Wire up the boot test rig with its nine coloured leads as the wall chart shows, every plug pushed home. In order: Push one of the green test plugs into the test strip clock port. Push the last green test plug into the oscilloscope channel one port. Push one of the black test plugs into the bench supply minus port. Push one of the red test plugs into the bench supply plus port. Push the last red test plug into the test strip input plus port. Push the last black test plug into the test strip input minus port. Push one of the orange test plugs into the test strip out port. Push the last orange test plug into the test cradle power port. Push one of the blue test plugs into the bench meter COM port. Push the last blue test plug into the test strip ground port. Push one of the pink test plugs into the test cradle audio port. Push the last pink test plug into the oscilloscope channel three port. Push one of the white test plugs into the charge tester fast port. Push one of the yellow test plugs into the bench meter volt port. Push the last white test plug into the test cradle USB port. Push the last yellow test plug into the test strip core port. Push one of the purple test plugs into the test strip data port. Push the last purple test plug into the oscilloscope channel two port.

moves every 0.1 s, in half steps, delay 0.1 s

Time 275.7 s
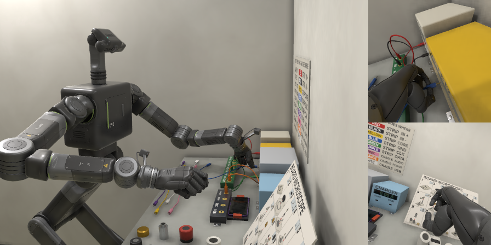C512 R508600480563575519577443471009t518530606i518564608m507544574r490541566l479539560e383565475 L577638626535592483481489402000t517464606i518443608m506455562r490457556l478458551e496604659

Lt502491495i502509495
Lt502489494i502510494
Lt502488493i502512493
Lt503486493i503513492
Lt503484491i502516490
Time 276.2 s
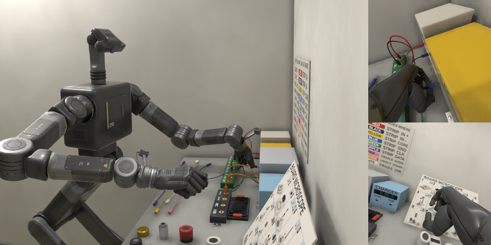C512 R508600480563575519577443471009t518530606i518564608m507544574r490541566l479539560e383565474 L578638626535592483481489402000t517464605i519443608m506455562r490457556l478458551e496603658

L498498501
L493498505
L490498506t503486492i502514491
L490498506t502490495i501510494
L491500505t502493497i500507496
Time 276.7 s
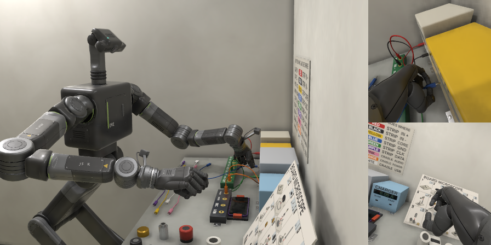C512 R508600480563575519577443471009t518530606i518564608m507544574r490541566l479539560e383565475 L577638625535592483481489402000t517464606i520443607m506455562r490457556l478458551e496604659

hold
hold
hold
hold
hold
hold
